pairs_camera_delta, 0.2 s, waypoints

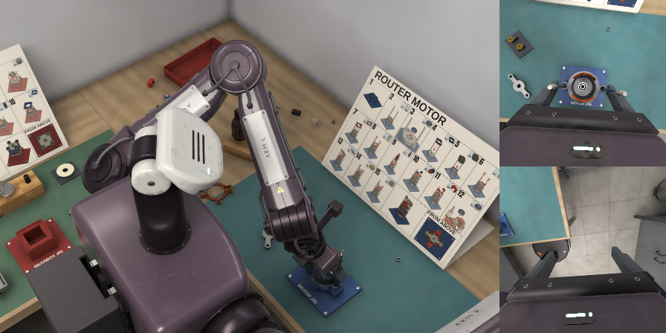R 410 346 932, 0 66 75, 59 61 -53, 110. L 165 203 1372, 34 38 86, 63 59 -51, 95. Base. Camera 1269, 0 -66 -75

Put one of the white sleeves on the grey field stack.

R: position x=+0 y=+0 z=+0 rotation rx=+0.0 ry=+0.1 rz=-0.1 | L: position x=+1 y=-22 z=-26 rotation rx=+0.0 ry=+0.0 rz=-0.1 | base forward=+0 left=+0 turn_left=+0.0
